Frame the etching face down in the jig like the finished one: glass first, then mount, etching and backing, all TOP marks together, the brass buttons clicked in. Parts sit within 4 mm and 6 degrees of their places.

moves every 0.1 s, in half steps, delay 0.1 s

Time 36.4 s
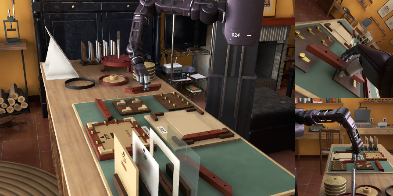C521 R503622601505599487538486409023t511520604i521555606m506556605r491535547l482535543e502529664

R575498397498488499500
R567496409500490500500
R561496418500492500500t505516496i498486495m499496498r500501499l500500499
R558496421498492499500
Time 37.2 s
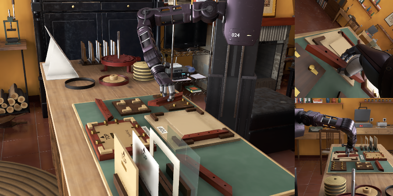C521 R528622567508599488550486415023t511520605i521555606m505556604r491536547l482535542e501550648

R556512422499494502500t506517495i497486495
R545520440
R528526463500498500500
R515526482
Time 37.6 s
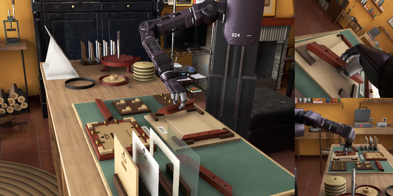C521 R537626554508599488552486416023t513520604i521556606m505556604r491536547l482535542e505561638

R508518495
hold
Rt504516496i497485495
hold
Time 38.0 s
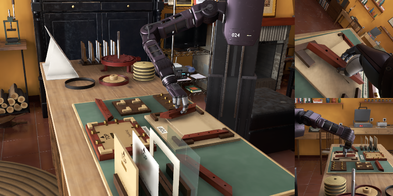C521 R538628553508599488553486416023t513520604i521556606m505555604r491536547l482535542e506563637

hold
hold
hold
R501498503
hold
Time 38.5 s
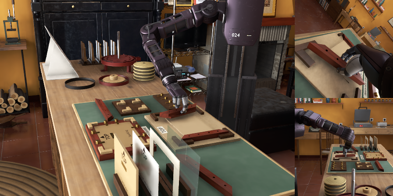C521 R537628554508599488553486416023t513520604i520556606m505555604r491536547l482535542e505563637

hold
R504498501
Rt503516496
hold
R504500499498500499500
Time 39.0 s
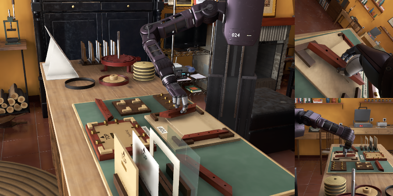C521 R537628554508599488553486416023t513520604i520556606m505555604r491536547l482535542e505563637

R504504499494500498500
R504508499491502497500
R502510501489502496500
R501512503
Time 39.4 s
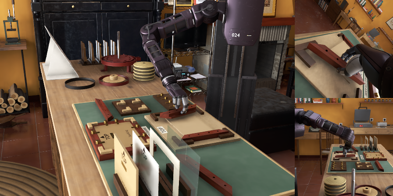C521 R538629553509598484552481416023t513520604i520556606m505555604r491536547l482535542e506564638

R500510506498504499500
R499506508502508501500
R498500512500512500500e494484506
R498498512500512500500
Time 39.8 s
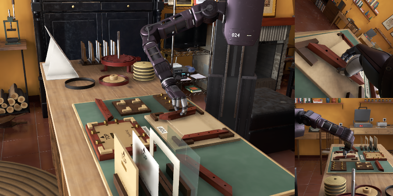C521 R537631555509598482548480415023t513520604i520556606m505555604r491536547l482535542e505563639

R498498512500510500500t502516496
R500500511500510500500
R503498510500510500500e506520525
R500496511500510500500e514540539
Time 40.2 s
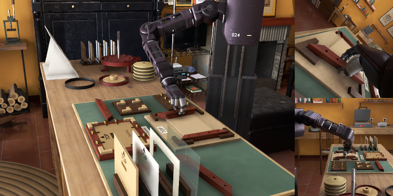C521 R536631557508598481541479411023t511520604i520556606m505555604r491536547l482535542e505563642

R500498513500510500500e520548545
R500498511498508499500e521542537
R499500510500508500500e520538533
R495502513499508502500e519532530
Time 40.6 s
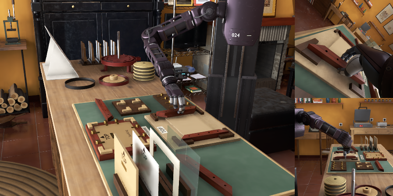C521 R536631559508598480536479409023t511520604i520556606m505555604r491536547l482535542e509572650

R497506509e516526521
R501508504500502500500e514520509
R503510499e512518502
R503510499e510516501
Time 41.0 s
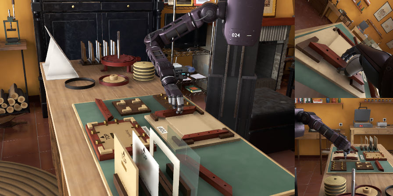C521 R535632560507598480533479408023t512520604i520556606m505556604r491536547l482535542e512577653

Re508514501
hold
hold
hold
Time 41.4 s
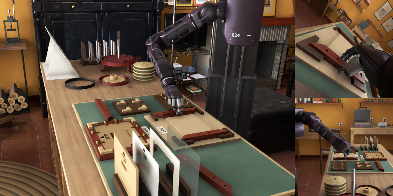C521 R535633560506598480533479408023t512520604i520556606m505556604r491536547l482535542e513579653

Rt501508499i499492498m500498500
Rt500501500i500501500m500499500
Rt500498500i500502500m500502500
R503502499t500495500i500504500m500504500
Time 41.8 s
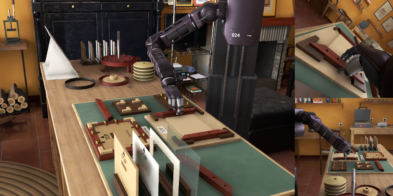C521 R535633560506598480533479408025t512520604i520557606m505557605r491536547l482535542e513579653

Rt500492500i500510499m500508500r500500501l500500501
Rt500491500i500507499r500498505l501499504
Rt501491500m500503500r500499504l500499503
Ri500500499r500499506l501499505
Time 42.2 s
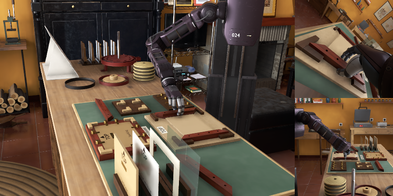C521 R535633559507598480533479408036t512517604i520565605m505564605r491535550l482534545e513579653

R502498501t501492501i500499500r500499504
R503492503t501492501m501500501r500499504l501499503e504506506
R504482501t501493501e507508509
R504470499t500499500l500500501e509510510
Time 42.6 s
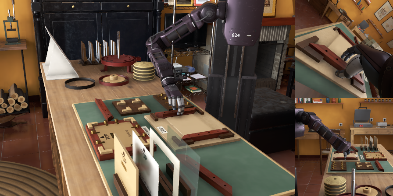C521 R535632560507598480533479408043t513509605i520564605m505564605r491534555l482533549e514580653

R492462505502504501500t500505500e507506515
R472460520502510501500e508506531
R443466539504522501500e518512549
R414478556508534503500e537528562
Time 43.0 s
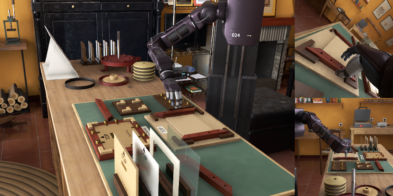C521 R529624563505598481526480406038t513513605i520564605m506564606r491534555l482533550e516582659

R394490570509544503500t499501500e557546559
R383498577512552502500e571558545
R381500578515558501500e574562520
R379502578515564499500e551544506
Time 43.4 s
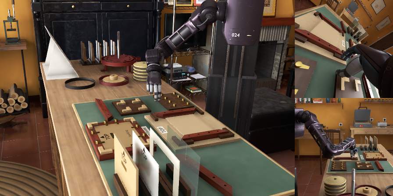C521 R503623580499599489488489401038t512514605i520564605m506564606r491534555l482533550e529592668

R379502578516566497500e526522499
R377500577516568497500e518520479
R377498575515568495500e518528451
R377500575513566492500e509526433
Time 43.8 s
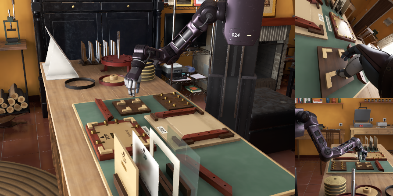C521 R482623595499600498450498413038t512514605i520564605m506564606r491534555l482533550e534597665

R379500576513564492500e492512427
R379500576512562491500e474494429
R384500573509558493500e459478436
R395500567507548492500e450466450
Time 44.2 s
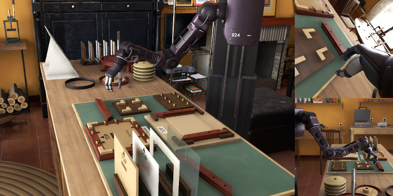C521 R458623610507600504419508441038t512514605i520564605m506564606r491534555l482533550e530597652

R409502557506538494500e450460463
R426504546506530496500e454458475
R449504530504520499500e467466484
R476502515
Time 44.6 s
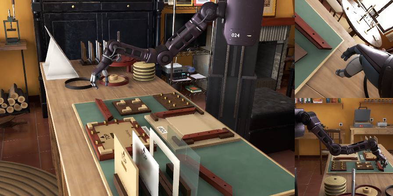C521 R443625620513599505409514460038t512514605i520564605m506564606r491534555l482533550e521589646

hold
hold
hold
hold
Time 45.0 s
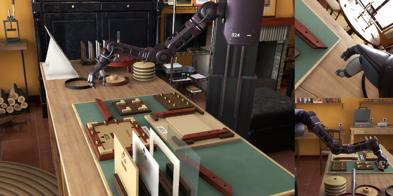C521 R442625621512599505409513461038t512514605i520564605m506564606r491534555l482533550e521589646

hold
R501498498
R501498496
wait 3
B503502500
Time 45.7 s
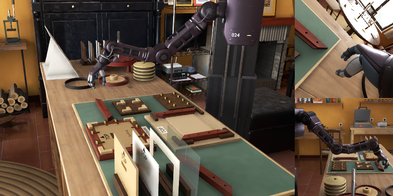C521 R442625620512599505409513461038t512514605i520564605m506564606r491534555l482533550e521589646

B512506500
B525512500
B538518499
B547523499
